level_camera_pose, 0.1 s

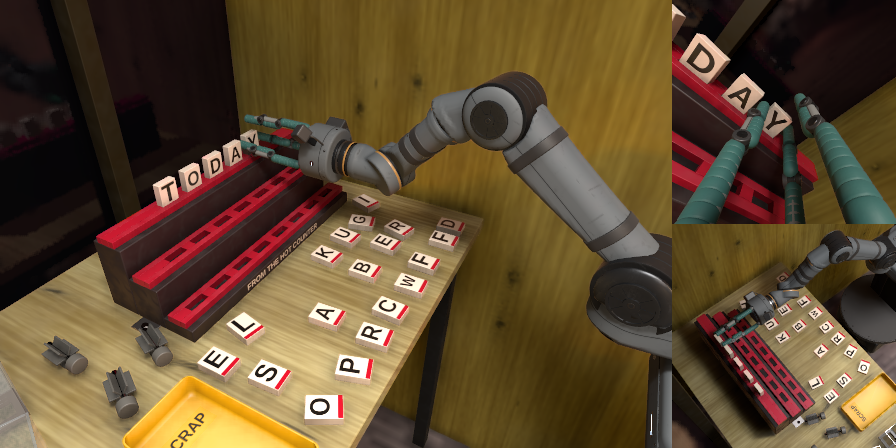R -164 390 907, -87 -1 50, 1 -100 0, 43. Base. Camera 571, 0 55 83, 100 0 0
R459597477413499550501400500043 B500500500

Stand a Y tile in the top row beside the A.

R459598477413500550500400501040
